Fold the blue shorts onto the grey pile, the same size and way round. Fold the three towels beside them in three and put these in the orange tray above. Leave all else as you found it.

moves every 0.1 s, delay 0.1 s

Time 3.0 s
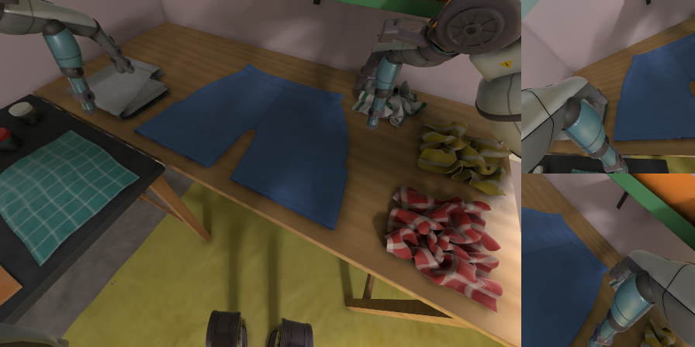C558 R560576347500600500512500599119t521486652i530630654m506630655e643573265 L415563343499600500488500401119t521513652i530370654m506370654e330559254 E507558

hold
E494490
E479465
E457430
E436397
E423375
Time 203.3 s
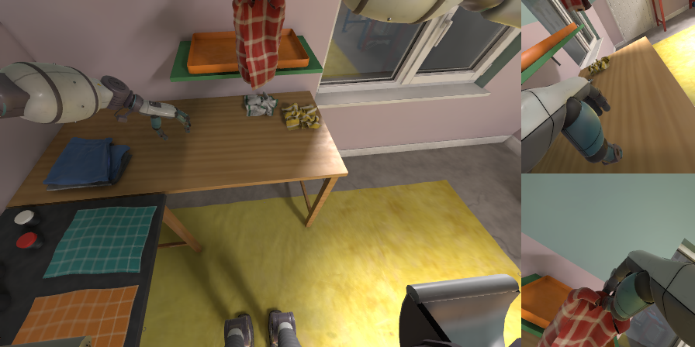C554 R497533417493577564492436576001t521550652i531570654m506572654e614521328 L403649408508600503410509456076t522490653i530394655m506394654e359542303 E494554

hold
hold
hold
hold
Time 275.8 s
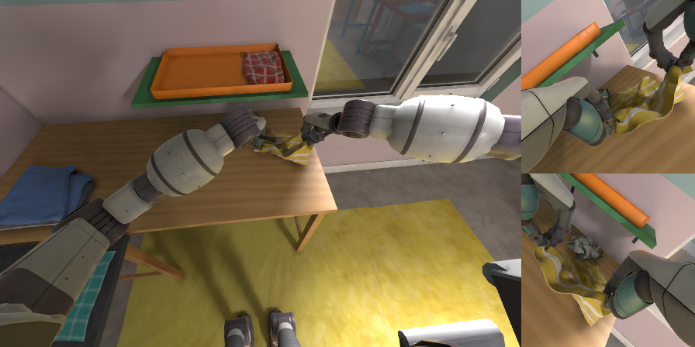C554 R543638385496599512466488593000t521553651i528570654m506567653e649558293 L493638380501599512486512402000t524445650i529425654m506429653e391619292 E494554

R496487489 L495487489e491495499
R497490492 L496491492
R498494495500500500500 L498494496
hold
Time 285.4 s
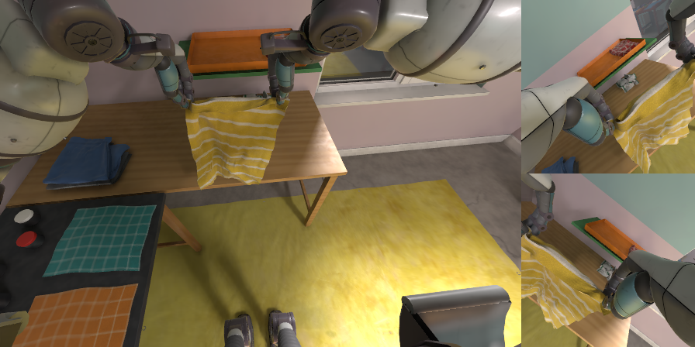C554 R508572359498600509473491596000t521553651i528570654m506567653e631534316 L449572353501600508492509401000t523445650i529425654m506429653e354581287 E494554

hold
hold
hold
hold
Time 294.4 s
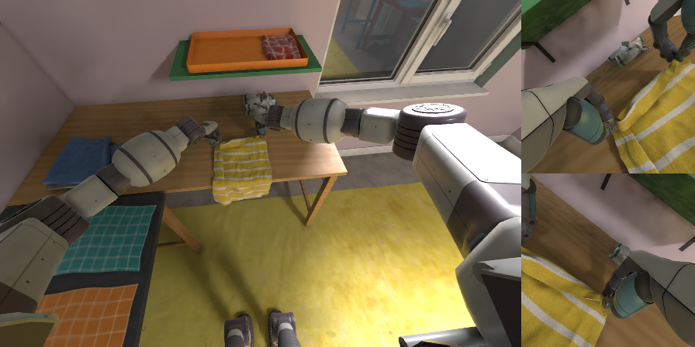C554 R497673432497599513472487595000t521553651i528570654m506567653e591580334 L440673417501599513493513401000t524446651i530426655m506432653e375609288 E494554

L500500500
hold
hold
hold
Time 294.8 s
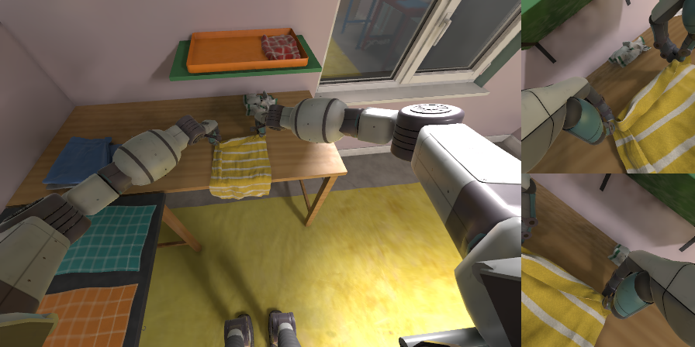C554 R497673433496599513472486595000t521553651i528570654m506567653e591580334 L440673418501599514493514401000t524446651i530426655m506432653e375609289 E494554

hold
hold
hold
hold
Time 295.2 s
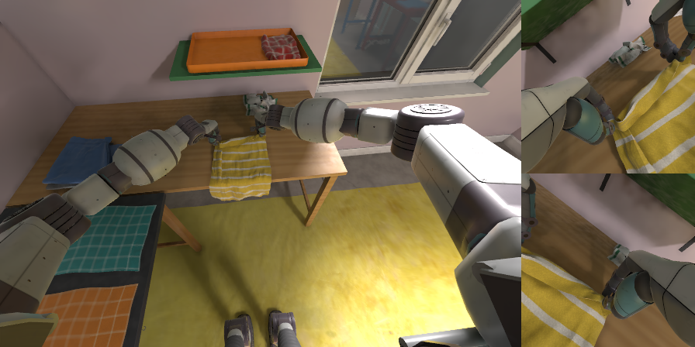C554 R497673433496599513472486595000t521553651i528570654m506567653e591580334 L440673418501599514493514401000t524446651i530426655m506432653e375609288 E494554

hold
hold
hold
hold
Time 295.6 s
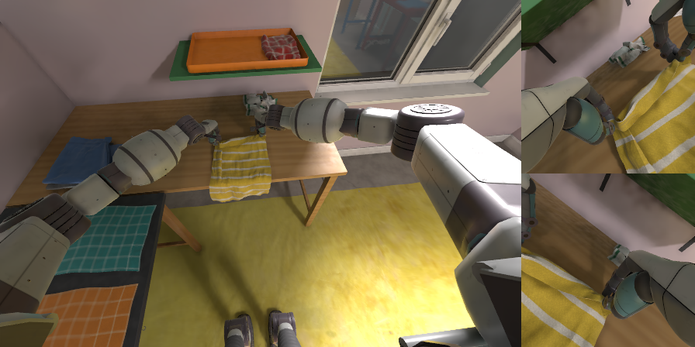C554 R497673433496599513472486595000t521553651i528570654m506567653e591580334 L440673418501599514493514401000t524446651i530426655m506432653e375609288 E494554

hold
hold
hold
hold
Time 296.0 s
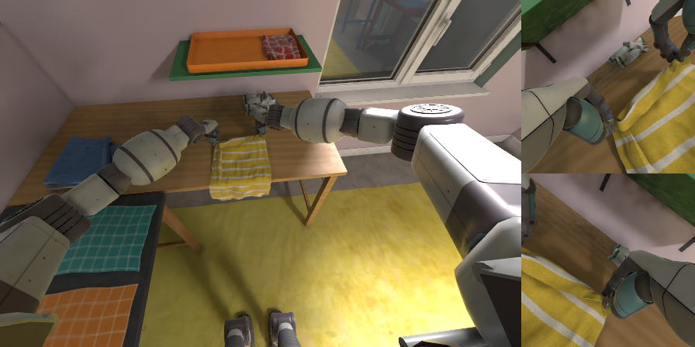C554 R497673433496599513472486595000t521553651i528570654m506567653e591580334 L440673418501599514493514401000t524446651i530426655m506432653e375609288 E494554

hold
hold
hold
hold
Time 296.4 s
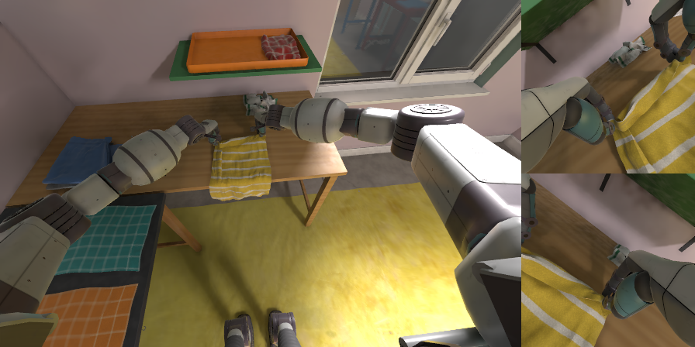C554 R497673433496599513472486595000t521553651i528570654m506567653e591580334 L440673418501599514493514401000t524446651i530426655m506432653e375609288 E494554

hold
hold
hold
hold
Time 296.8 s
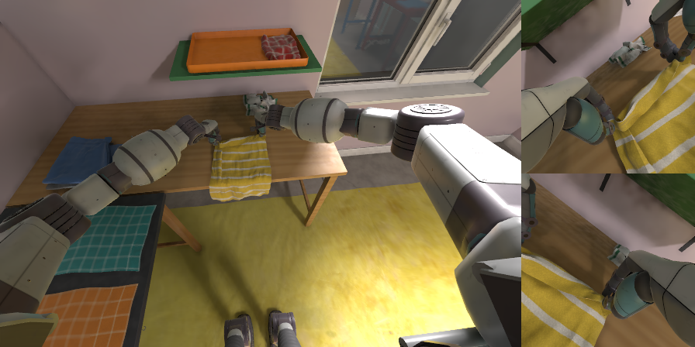C554 R497673433496599513472486595000t521553651i528570654m506567653e591580334 L440673418501599514493514401000t524446651i530426655m506432653e375609288 E494554

R499500504 L500500504501500500500
R499500508501500500500 L499500508
R499500514502500500500 L498500514502500500500
R499501517503500500500 L497501518503500500500
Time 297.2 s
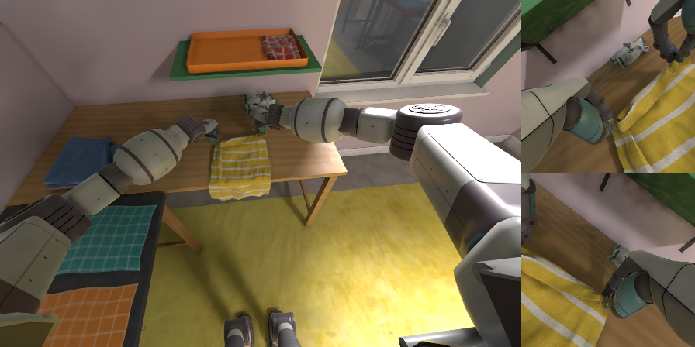C554 R497673434496599513472486595000t521553651i528570654m506567653e590580335 L440673419501599514493514401000t524446651i530426655m506432653e376609289 E494554

R497501521503500501500 L498502521503500500500
R497501523503500501500e484502505 L497501523503499500500
R497500525504500501500e482501505 L497500525504500499500
R497500525504500501500 L496500525504500499500
